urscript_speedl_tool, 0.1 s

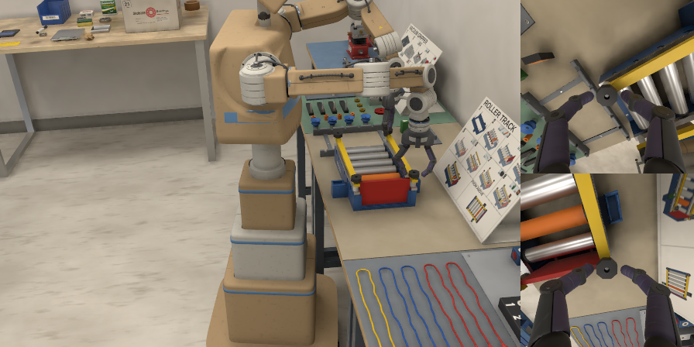R 424 877 1475, 0 100 0, 98 0 -22, 40, tips 0 -29 146, 0 28 146. L 404 877 1781, 0 100 0, -42 0 -91, 41, tips 0 29 146, 0 -28 147. Base. Camera 995, -3 50 86, 100 5 0

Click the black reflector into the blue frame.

speedl(in_tool([-0.002, -0.005, -0.094, 0.00, 0.00, 0.00]), a=5) # right
rq_move(173) # right
set_thumb([0.000, 0.000, 0.000]) # right
set_index([0.000, 0.000, 0.000]) # right
speedl(in_tool([0.003, 0.001, -0.091, 0.00, 0.00, 0.00]), a=5) # left
rq_move(173) # left
set_thumb([0.000, 0.000, 0.000]) # left
set_index([0.000, 0.000, 0.000]) # left
set_base([0.000, 0.000, 0.00])
